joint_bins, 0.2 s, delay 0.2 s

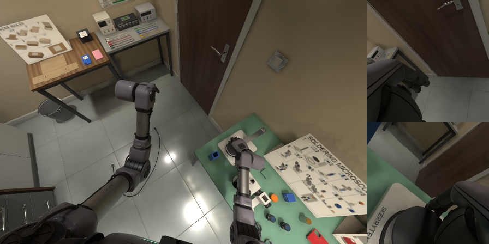R joints 1 5 86 20 -50 -44, 489 -283 58, 14 -17 -98, 83 56 2, 89, tips 15 -3 125, 25 100 126, 5 100 125, -15 95 122, -38 95 107. L joints 26 -2 108 -2 -96 -1, 565 262 351, 0 0 -100, -100 0 0, 96, tips 15 12 123, 26 -105 124, 5 -106 125, -16 -106 122, -40 -102 103. Torso joints 611. Base. Head 13 65. Camera 219 14 922, 40 9 -91, 23 -97 0

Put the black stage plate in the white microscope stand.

130 128 118 129 136 124 196 128 128 128 128 128 128 128 128 128 128 128 128 128 128 128 128 128 128 128 128 128 255 128 128 128 128 128 128 128 128 128 128 128 128 128 128 128 128 128 128 128 128 128
